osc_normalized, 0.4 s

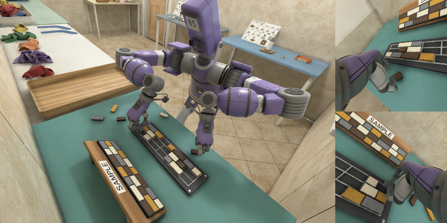R 550 -81 46, -10 3 -100, 96 -27 -10, 9, tips 18 30 107, 18 63 108, 7 45 63, -10 43 56. L 480 193 31, 0 0 -100, -85 -52 0, 16, tips 18 -25 107, 17 -68 107, 6 -44 74, -10 -40 66. Base. Camera 954 277 605, -67 -37 -64, -55 83 10

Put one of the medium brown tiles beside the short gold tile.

[-0.032, 0.057, -0.042, 0.002, 0.005, 0.017, 1.00, 0.000, 0.000, 0.000, 0.000, 0.000, 0.000, 0.000, 0.000, 0.000, 0.000, 0.000, 0.000, -0.007, -0.001, -0.007, 0.000, 0.000, 0.000, 0.66, 0.000, 0.000, 0.000, 0.000, 0.000, 0.000, 0.000, 0.000, 0.000, 0.000, 0.000, 0.000, 0.000, 0.000, 0.000]
